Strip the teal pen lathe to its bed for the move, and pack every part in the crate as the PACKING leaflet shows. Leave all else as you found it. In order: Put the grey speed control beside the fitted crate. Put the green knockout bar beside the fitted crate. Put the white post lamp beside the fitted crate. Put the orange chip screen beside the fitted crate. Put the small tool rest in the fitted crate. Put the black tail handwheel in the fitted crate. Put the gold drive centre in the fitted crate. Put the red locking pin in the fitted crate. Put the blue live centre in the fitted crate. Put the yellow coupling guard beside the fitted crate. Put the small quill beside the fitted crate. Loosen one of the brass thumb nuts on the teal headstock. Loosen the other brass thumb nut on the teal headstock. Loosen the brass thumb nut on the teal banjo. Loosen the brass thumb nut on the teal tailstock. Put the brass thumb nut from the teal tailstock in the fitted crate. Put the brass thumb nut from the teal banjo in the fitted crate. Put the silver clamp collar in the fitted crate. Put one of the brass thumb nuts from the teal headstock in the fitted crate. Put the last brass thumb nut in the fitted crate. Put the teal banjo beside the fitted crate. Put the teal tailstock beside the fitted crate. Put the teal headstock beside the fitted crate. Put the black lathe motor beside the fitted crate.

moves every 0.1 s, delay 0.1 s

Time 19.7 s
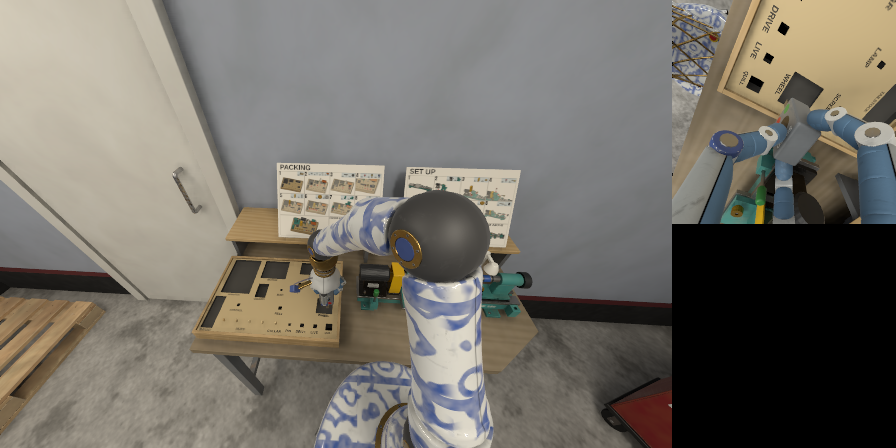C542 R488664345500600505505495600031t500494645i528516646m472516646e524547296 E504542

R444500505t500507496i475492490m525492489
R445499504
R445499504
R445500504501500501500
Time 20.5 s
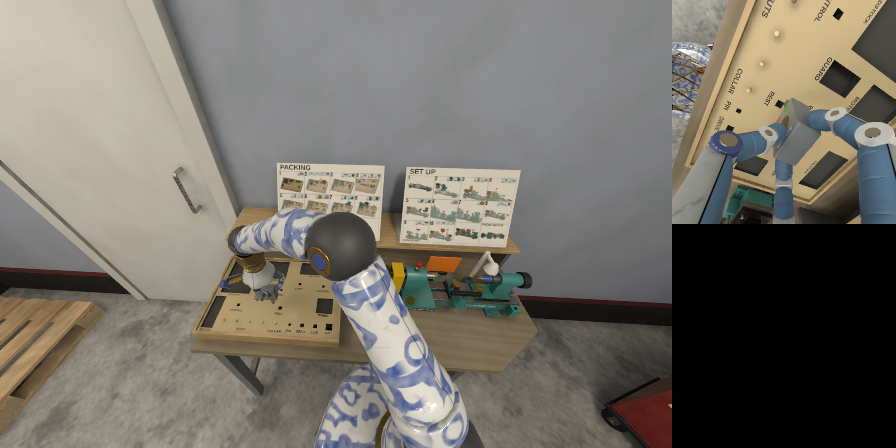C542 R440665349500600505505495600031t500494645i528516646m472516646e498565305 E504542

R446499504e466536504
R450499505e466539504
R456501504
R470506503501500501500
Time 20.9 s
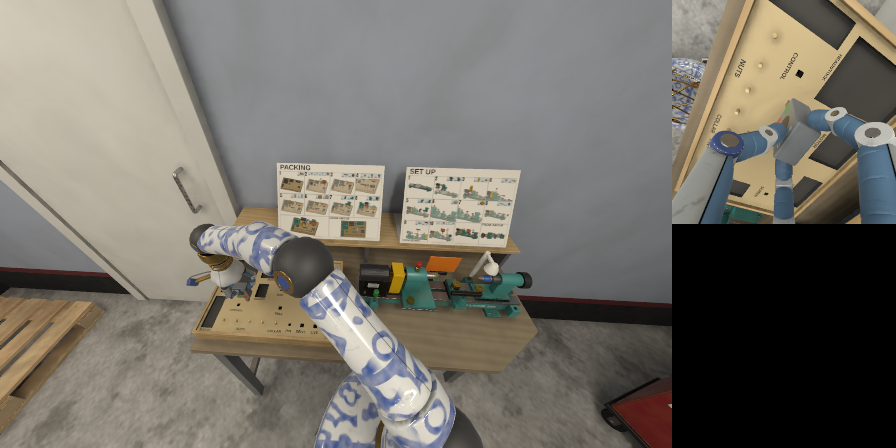C542 R418665351500600505505495600031t500494646i528516646m472516646e484582307 E504542

R484509502
R494506501t500506496
hold
hold
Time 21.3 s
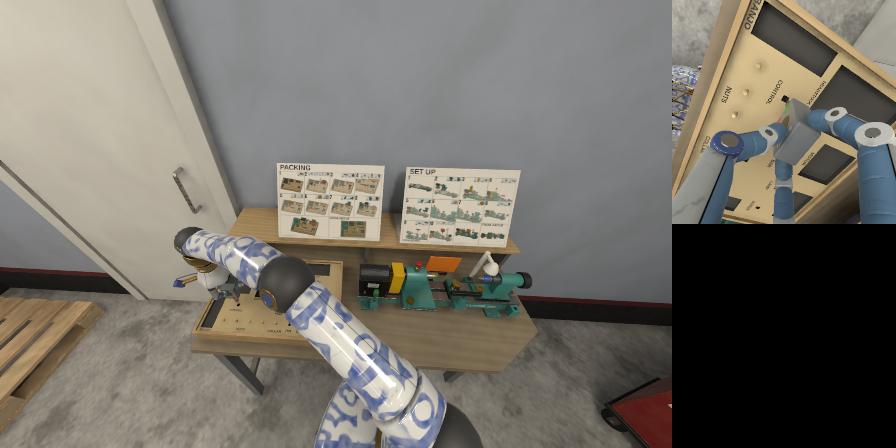C542 R412668351500600506505494600031t500494645i528516646m472516646e480588307 E504542

R501499500501500500500t500506497
hold
Rm525493489
hold
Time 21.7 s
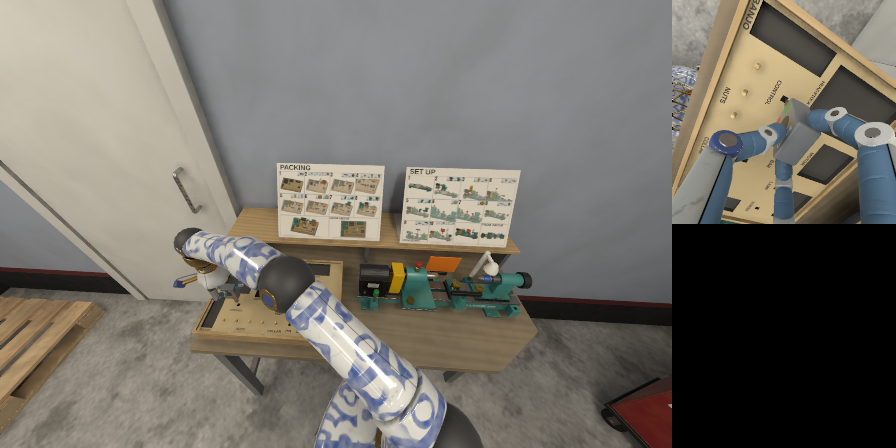C542 R412668351500600507505493600031t500494645i528516646m472516646e480587307 E504542

R501502500499500500500
R503506499498500501500
R502507500498500501500
R501506500
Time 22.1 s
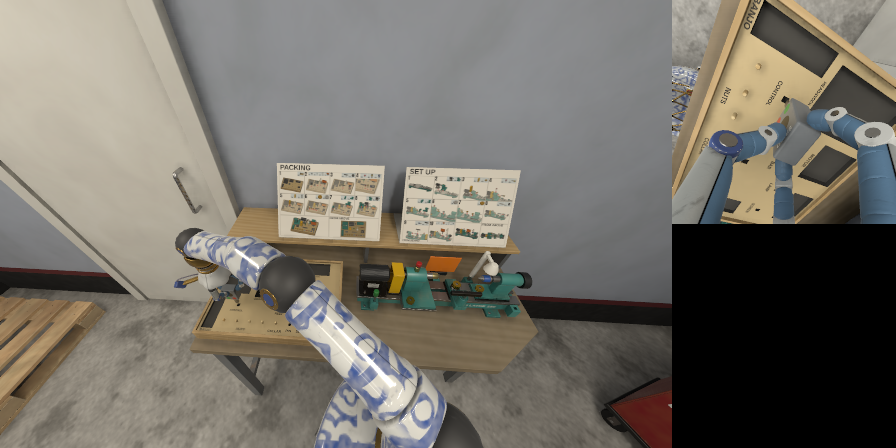C542 R412669351499600505505495600031t500494645i528516646m472516645e481588307 E504542

hold
hold
hold
R501500499t500505498
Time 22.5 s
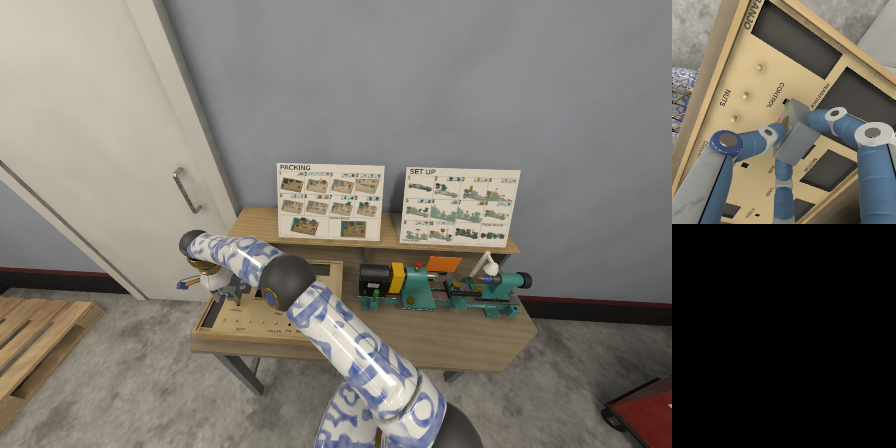C542 R412671351499600504505496600031t500494645i528516646m472516645e481588308 E504542

R501501499499500501500i475494490
hold
hold
hold
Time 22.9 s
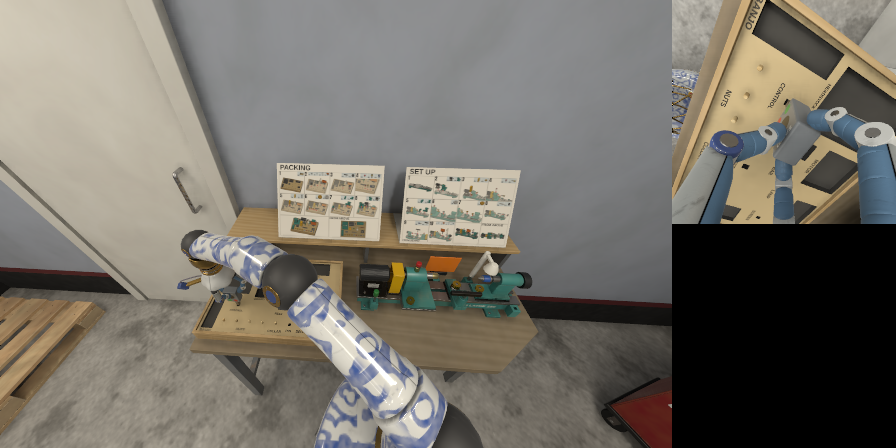C542 R412671351498600503505497600031t500494646i528516646m472516645e481588308 E504542

R500498500499500500500
R500498500498499500500
hold
hold
hold
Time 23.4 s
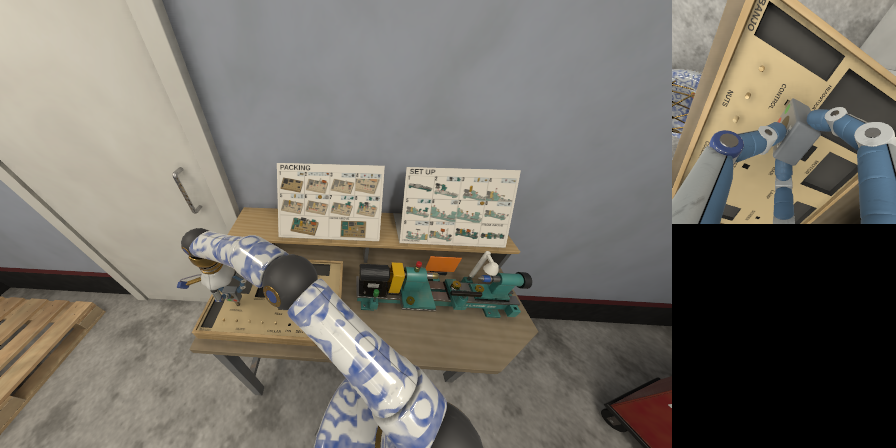C542 R412671351498600502504498600031t500494646i528516646m472516645e481589308 E504542

R500500500
R500502500
R500503500
R500503500
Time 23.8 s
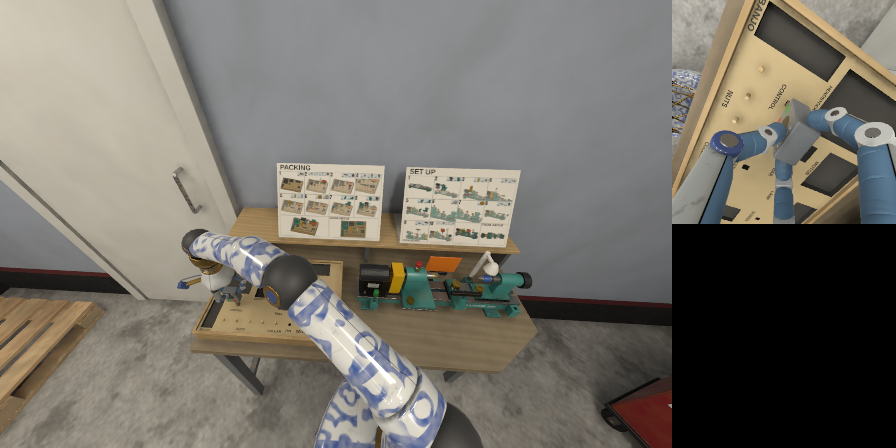C542 R412672351498600502504498600031t500494646i528516646m472516645e481589309 E504542

R500503500m526494489
hold
hold
hold
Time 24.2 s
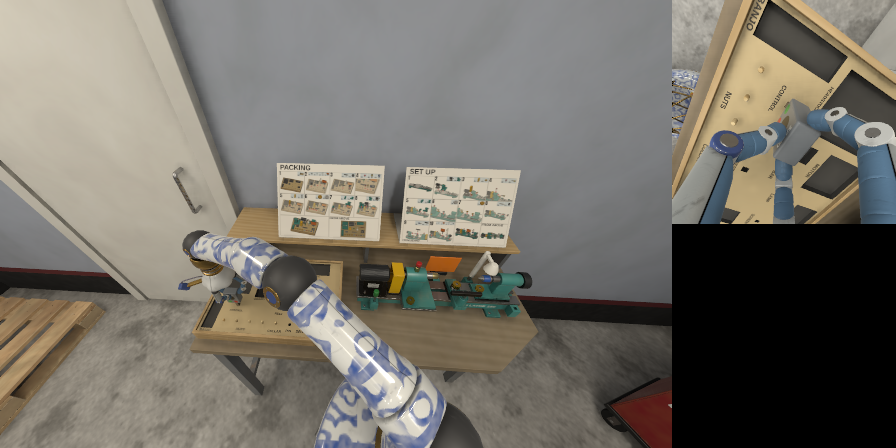C542 R412673351498600502504498600031t500494646i528516646m472516645e481590309 E504542

R500507500
R500514500
R500518500
R500516500i474494489
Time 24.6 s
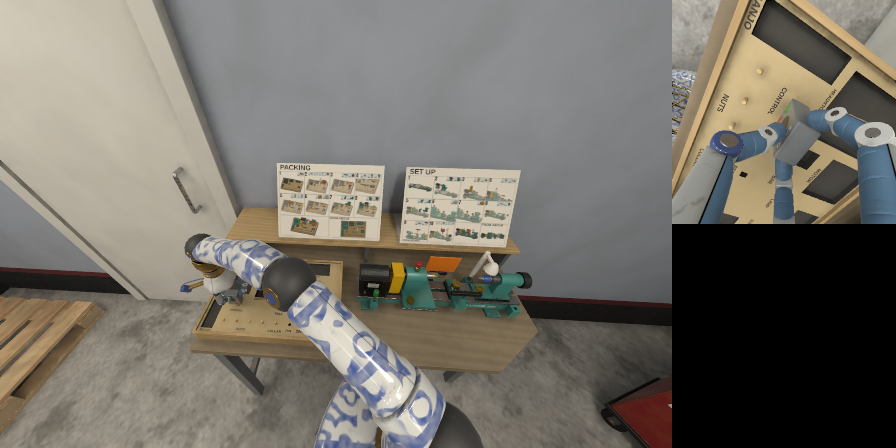C542 R412677351498600502504498600031t500494646i528516646m472516645e480591309 E504542

R500509500
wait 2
R500500500t500504498i480495493m520495493
Rt500501499i493498498m507498498
Rt500499500i501500500m499500500
Rt500499500i501501500m499501500
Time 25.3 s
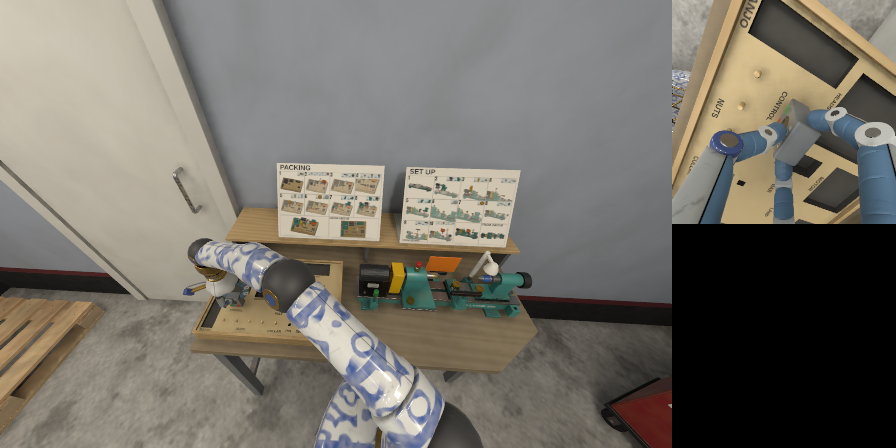C542 R412680351498600502504498600032t500493646i528517646m471516646e480593310 E504542

Rt500498500i501501500m499501500
Rt500497500i501501500m499501500
Rt500492500i504503500m496503500
Rt500481500i510506500m489507500
Rt500473501i514508501m486509501
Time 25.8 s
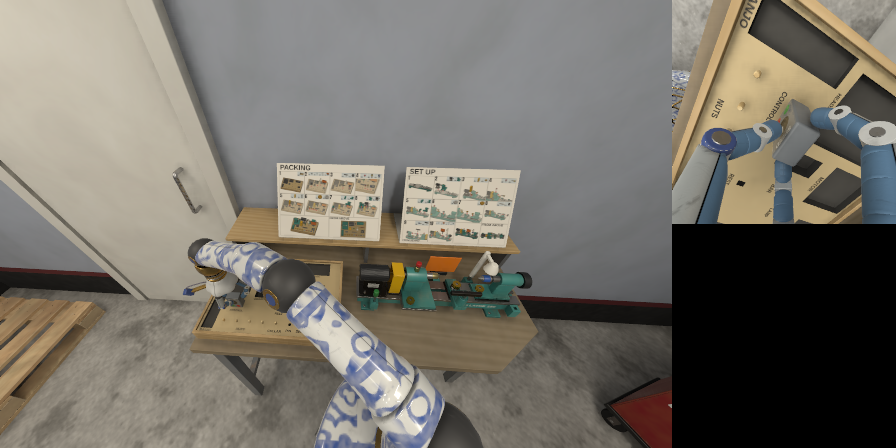C542 R412680351498600502504498600043t500487646i532519646m467518646e480593309 E504542

Rt500477501i510506501m490506501
Ri504502500m496503500
Ri499499500m501500500
Ri497498500m503499500
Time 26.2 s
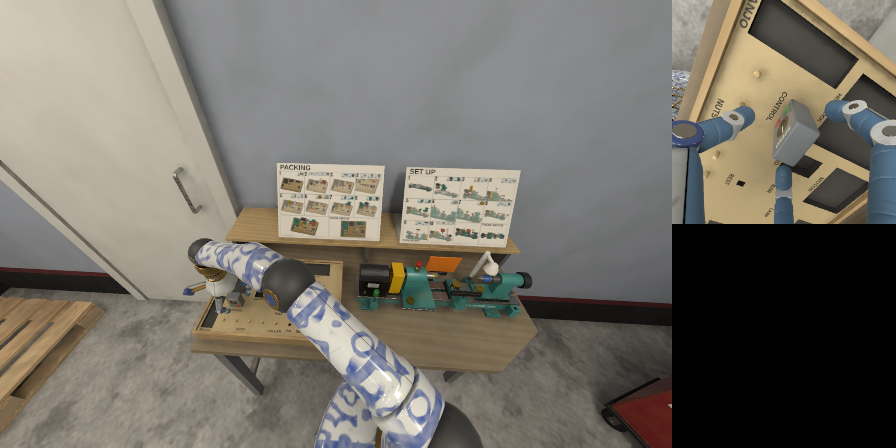C542 R412680351498600502504498600077t500461647i543525647m456525647e480593309 E504542

Ri497498500m504498500
Ri496498500m504497500
Ri496498500m504497500
Ri496497500m504497500
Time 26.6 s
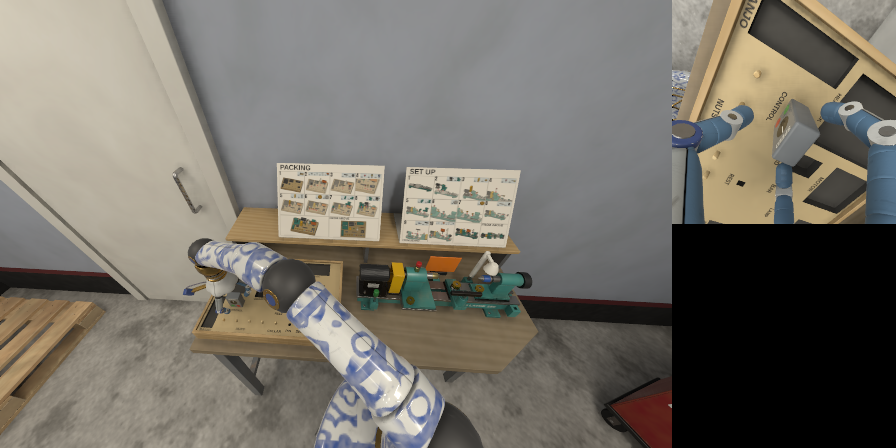C542 R412680351498600502504498600071t500460647i539523647m460523647e480593309 E504542

Ri496498500m504498500
Rm504498500
hold
hold
hold
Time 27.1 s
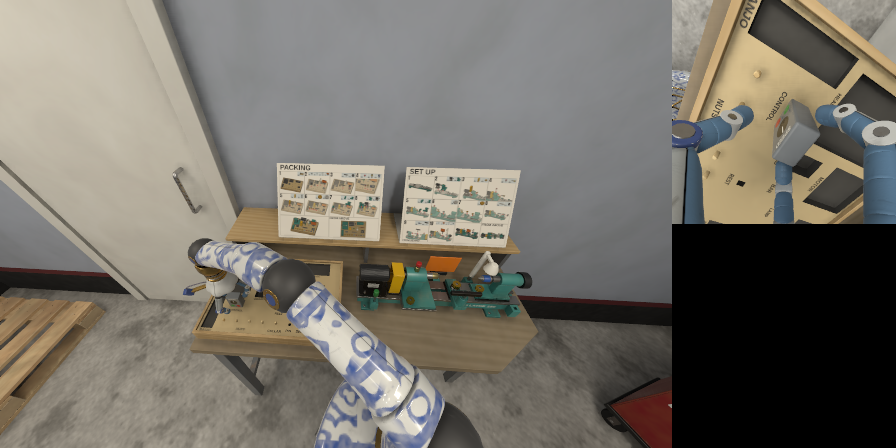C542 R412680351498600502504498600064t500460647i535521647m465520647e480593309 E504542

R501488500
R502476499
R509467499
R519467500501501499500t500503500i497498500m503499500
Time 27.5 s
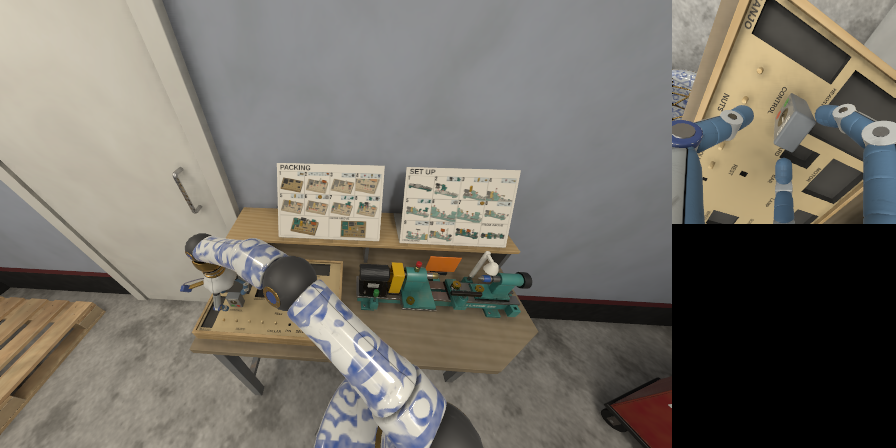C542 R413674351498600502504498600064t500460647i535521647m465520647e481590309 E504542

R536477501t500509500i492495500m508496500
R549490501501500499500t500512500i489493500m511494500
R555497501502500500500t500513500i489493500m511494500
R556498501t500503499i496498499m503498499
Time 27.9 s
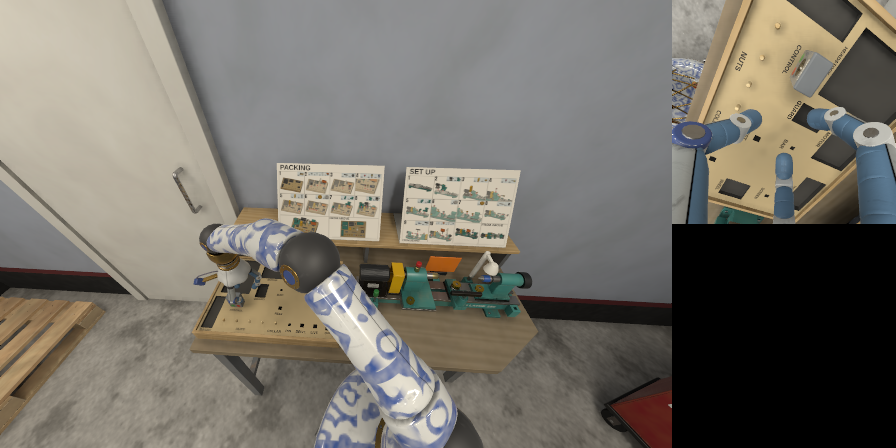C542 R429666351498600504505496600045t500470647i527515647m474515647e491574308 E504542

R557498501501500499500t500508497i489494496m510494496
R556499502501500498500t500503500i497498500m503498500
R556499502501500498500t500506499i493496498m507496498
R556499501501500499500t500510496i487493494m512493495e532479493
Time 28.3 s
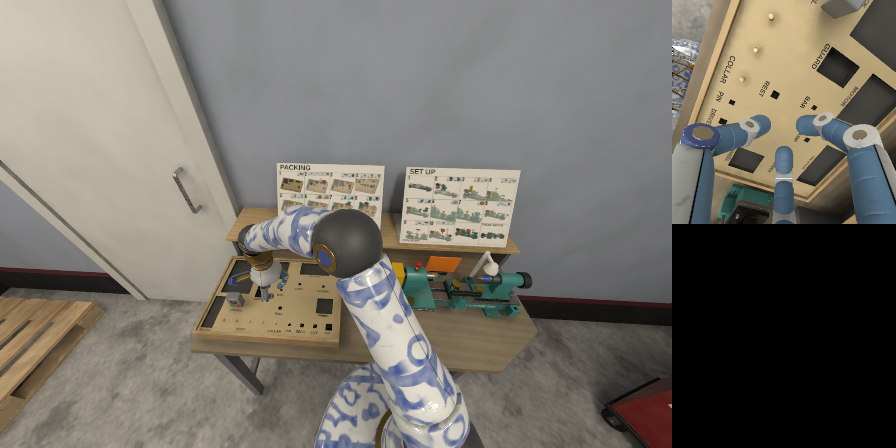C542 R456665352499600507505493600027t500478646i518511646m481511645e509557304 E504542

R556498501502501499500t500500501i499500500m500500501e531481492
R556498502t500496502i506503503m495503503
R555498501501500499500t500494503
R556498501501500499500
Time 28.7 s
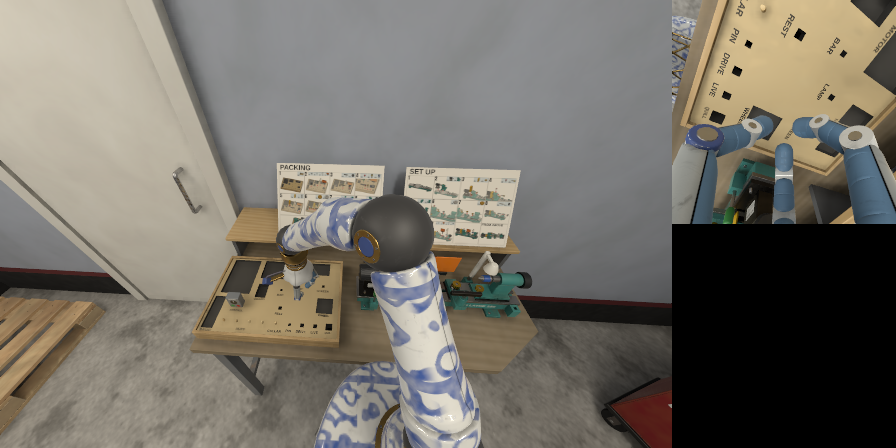C542 R477665353499600509505491599025t500479646i517510646m483510646e519551301 E504542

R556498502502500499500
R556498502
R555499501501501499500
R556499501502501499500
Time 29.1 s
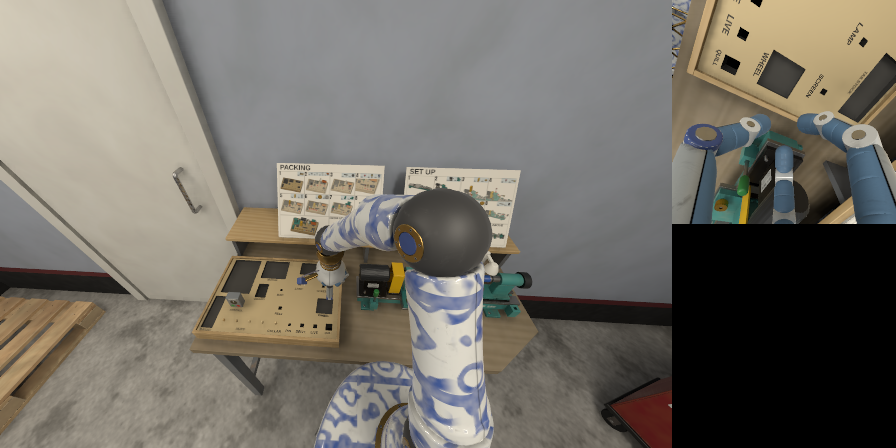C542 R503664353499599512506488599029t500477647i520511647m480511646e532545294 E504542

R556498502502500499500
R556498502501500499500
R551498501501500499500
R544500501501500499500
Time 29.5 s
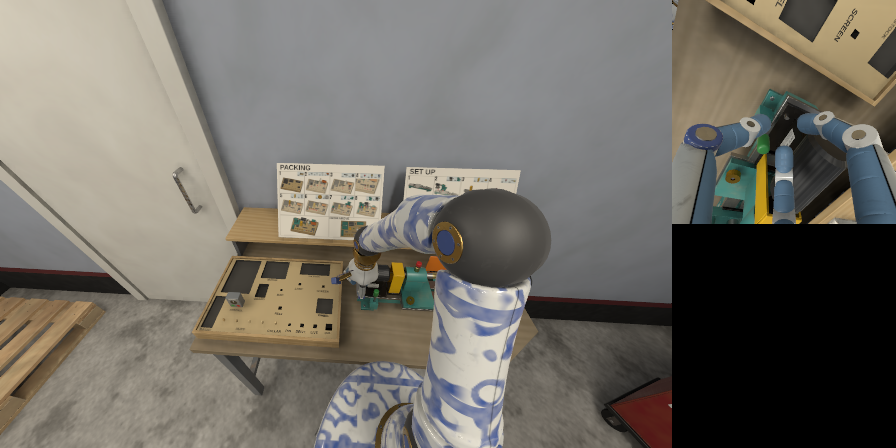C542 R524663354500599514506486599029t500477647i520511647m480511646e539542291 E504542

R530505501501500499500
R516509501
R506507500
hold
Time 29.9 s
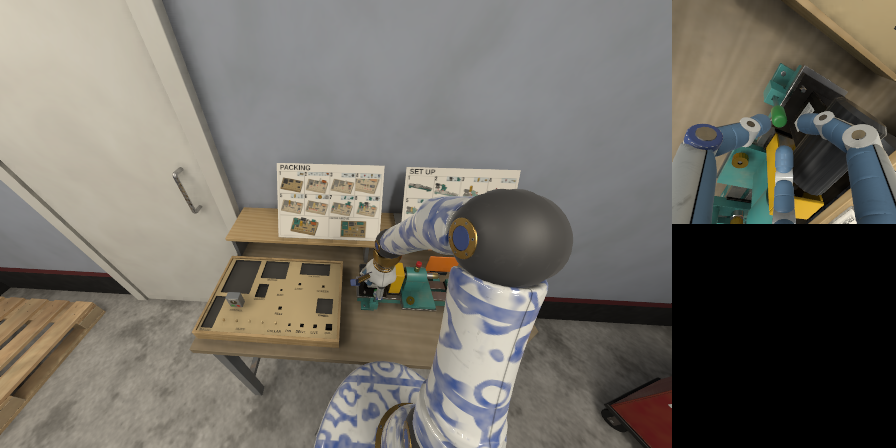C542 R535665354500599515506485599029t500477647i520511647m480511646e543542291 E504542

hold
R500500500
R500501500
R501507500
R502514501501500500500
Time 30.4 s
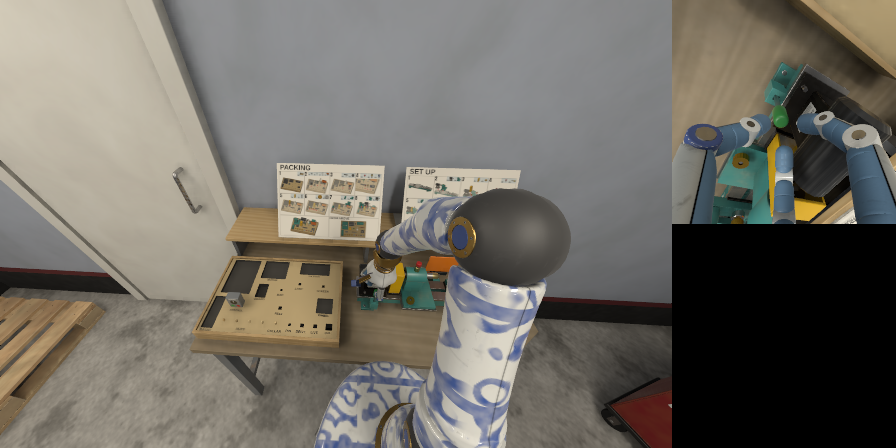C542 R535666354500599515506485599029t500477647i520511647m480511646e543543291 E504542

R502517502
R501517502
R501514502
R500511502
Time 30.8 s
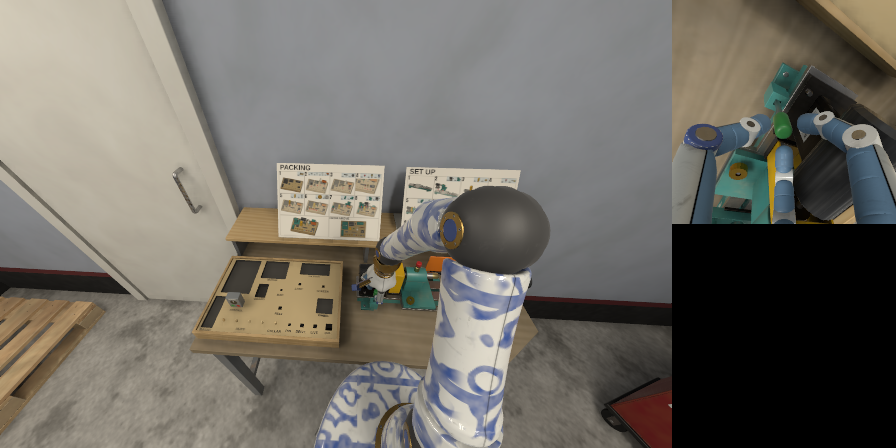C542 R536672355500599516506484599029t500477647i520511647m480511646e543545297 E504542

R500506501
hold
hold
Rt500503500i497499500m502499500
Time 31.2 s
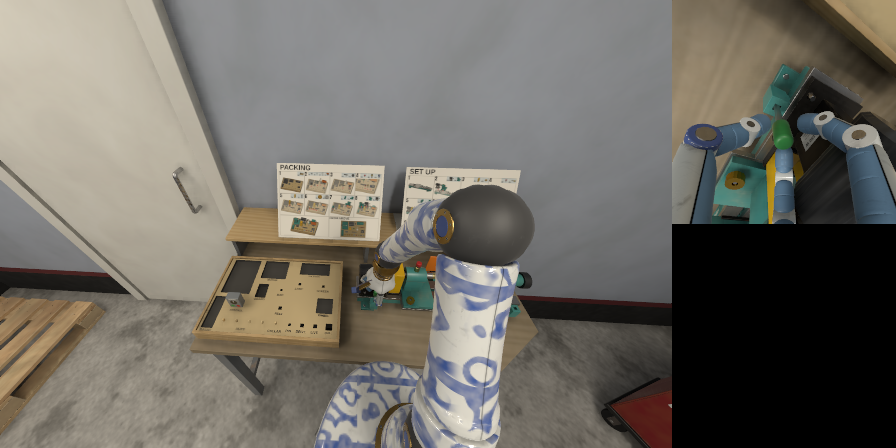C542 R536676355500599516506484599029t500477647i520511647m480511646e543547299 E504542

Rt500505500i495498500m504497500
Rt500505500i495497500
Rt500505500i495497500m504497500
Rt500505500i495497500m504498500
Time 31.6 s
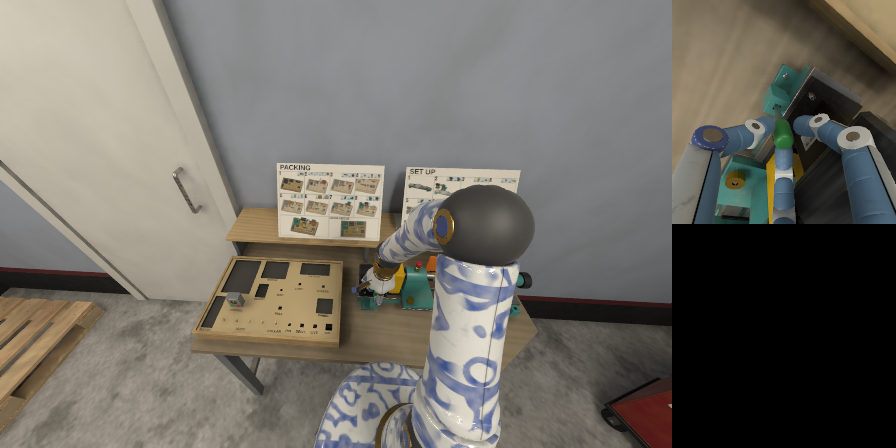C542 R536676355500599516506484599020t500482647i516509647m484509647e543547299 E504542

Rt500505500i495497500m504498500
Rt500501500i497498500m501500500
Rt500512494i485491491m515491491
Rt500523485i472483477m529483478
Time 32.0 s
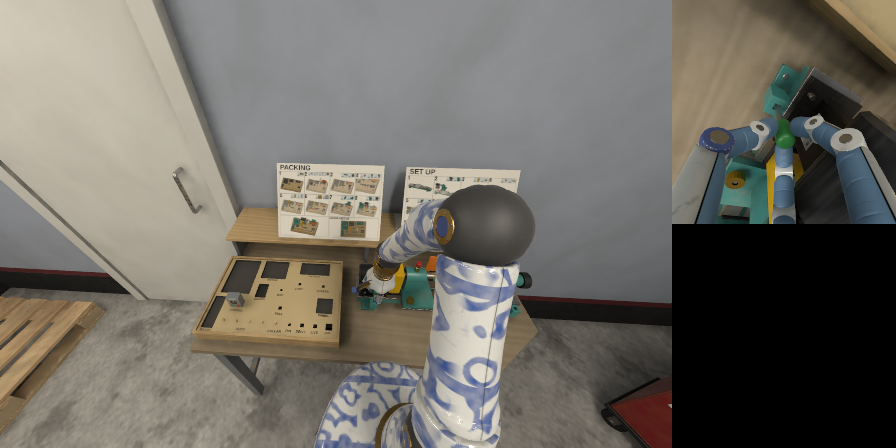C542 R536675355500599516506484599015t500485647i513507648m486508647e543546299 E504542

Rt500525484i470483475m530483476
Rt500521487i473485479m527485480
hold
Rt500521487i473484479m528484479
Rt500522487i472484478m529483478
Rt500522486i471484477m529483477
Rt500523485i471483475m530482476
R500499500t500524485i470483475m531482475
R500498500i469483474
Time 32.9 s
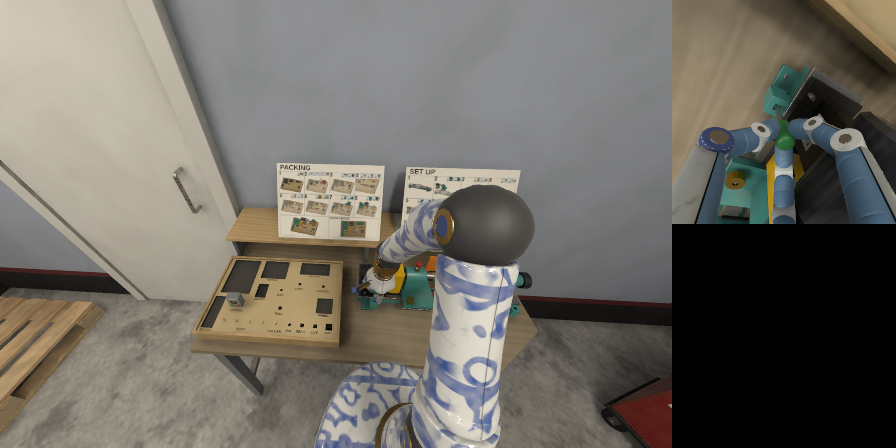C542 R536676355500599516506484599011t500487646i511507646m487507646e543547299 E504542

R500498500t500525484i469482473m532482473
R500497500m533481473
R500493500t500525483i468482472m533481472
R500487500t500526483i467481471m534480471
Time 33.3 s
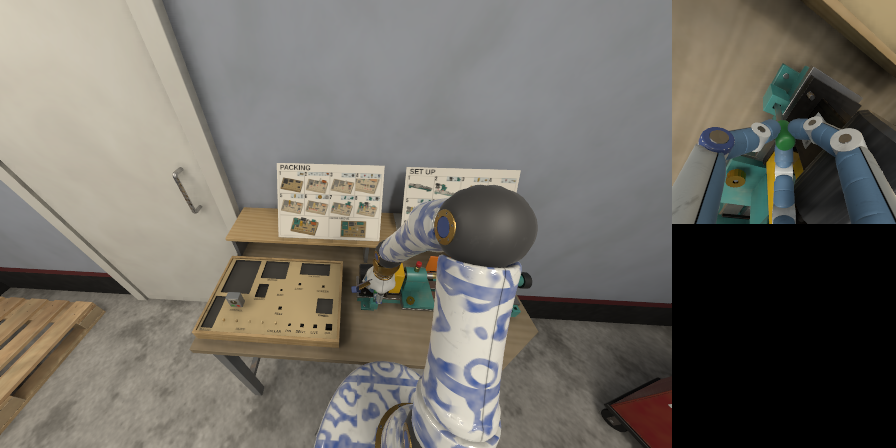C542 R536674355500599516506484599011t500488646i511507646m487507646e543546298 E504542

R500481500t500526482i467481470m534480470
R500478500t500528481i465480468m536479468
R500480500
R500485500
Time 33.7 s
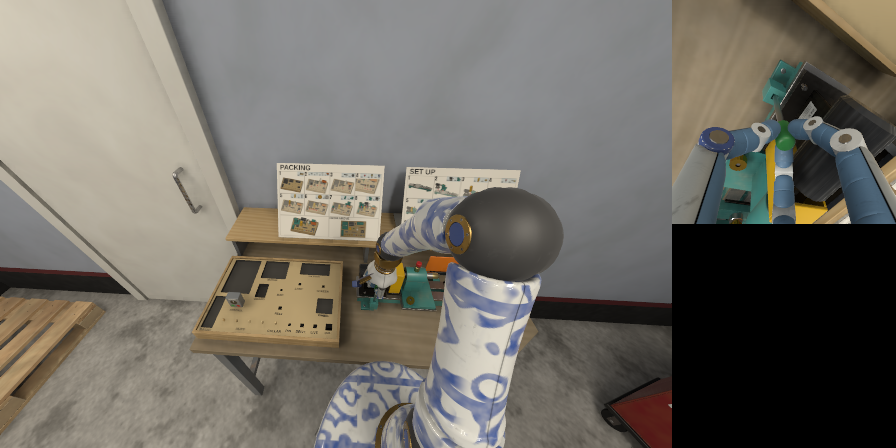C542 R536667355500599516506484598010t500488645i511507646m487507646e543543293 E504542

R500491500
hold
hold
hold
R497490501500498500500t500523485i470483474m531482475
